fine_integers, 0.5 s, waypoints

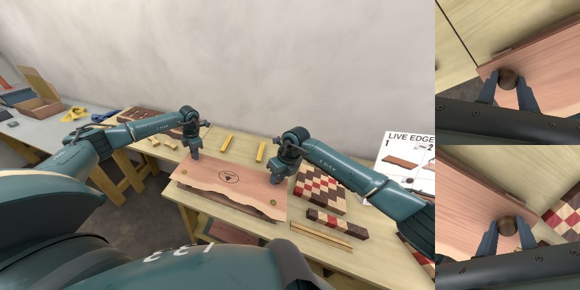R 515 -59 92, -1 0 -100, 69 -73 -1, 32. L 512 313 94, 0 1 -100, -61 -80 -1, 32. Base. Camera 107 32 576, 70 28 -66, 38 -93 0
51484,-5853,9198,-29156,-11632,137,3168,51231,31264,9404,-29675,10004,17,3219,0,0,0

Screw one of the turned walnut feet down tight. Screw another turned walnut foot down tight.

51431,-5887,9288,-31098,4479,67,2766,51212,31250,9409,-20713,23436,144,2718,-7,7,1
